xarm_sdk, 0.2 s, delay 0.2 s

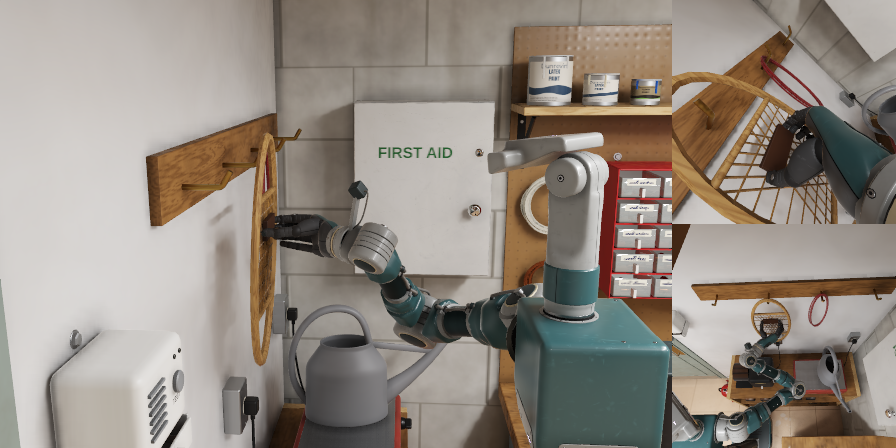R 538 -319 701, 100 0 -1, 0 -100 -1, 74, tips 14 4 125, 20 93 126, 4 93 125, -12 88 122, -27 89 109. Camera 296 968 997, 9 -97 -22, -100 -9 -1
arm.set_servo_cartesian([538.2, -318.8, 700.9, -117.5, -89.1, -62.3])
arm.set_gripper_position(655)
arm.move_thumb(13.9, 4.2, 124.8)
arm.move_index(20.3, 92.9, 125.5)
arm.move_middle(3.5, 93.5, 125.0)
arm.move_ring(-12.4, 87.7, 121.7)
arm.move_little(-27.4, 89.4, 109.2)

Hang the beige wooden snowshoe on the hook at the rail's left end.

arm.set_servo_cartesian([500.6, -271.3, 705.3, -117.7, -89.5, -61.6])
arm.set_gripper_position(523)
arm.move_thumb(17.9, 38.1, 120.7)
arm.move_index(20.3, 72.9, 125.6)
arm.move_middle(4.0, 80.6, 124.3)
arm.move_little(-27.4, 89.3, 109.5)
